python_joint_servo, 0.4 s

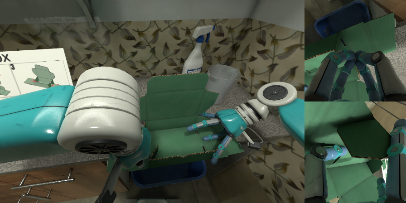R joints 5 11 -4 87 56 -93 -88, 346 -167 30, -10 70 -71, -4 71 71, 86, tips 0 -27 122, 80 0 121, 0 73 123, -87 0 115. L joints 31 17 -71 114 24 -101 24, 274 42 83, 20 -2 -98, -49 87 -12, 5, tips 0 9 123, 9 0 124, 0 -9 124, -9 0 123. Torso joints 646. Base. Head 0 45. Camera 155 1 383, 71 0 -71, 0 -100 0
right.servo_j([0.095, 0.187, -0.073, 1.521, 0.981, -1.628, -1.530])
right.gripper.move(0.086)
right.move_thumb(0.000, -0.027, 0.122)
right.move_index(0.080, 0.000, 0.121)
right.move_middle(0.000, 0.073, 0.123)
right.move_ring(-0.087, 0.000, 0.115)
left.servo_j([0.548, 0.293, -1.231, 1.986, 0.417, -1.771, 0.427])
left.gripper.move(0.005)
left.move_thumb(0.000, 0.009, 0.123)
left.move_index(0.009, 0.000, 0.124)
left.move_middle(0.000, -0.009, 0.124)
left.move_ring(-0.009, 0.000, 0.123)
torso.move(0.646)
base.move(0.000, 0.000, 0.000)
head.move(0.001, 0.784)

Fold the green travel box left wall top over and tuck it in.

right.servo_j([0.096, 0.183, -0.072, 1.484, 0.975, -1.612, -1.545])
right.gripper.move(0.120)
right.move_thumb(0.000, -0.061, 0.124)
right.move_index(0.079, 0.000, 0.120)
left.servo_j([0.553, 0.451, -1.355, 2.170, 0.376, -1.775, 0.304])
left.move_index(0.009, 0.000, 0.123)
left.move_middle(0.000, -0.009, 0.123)
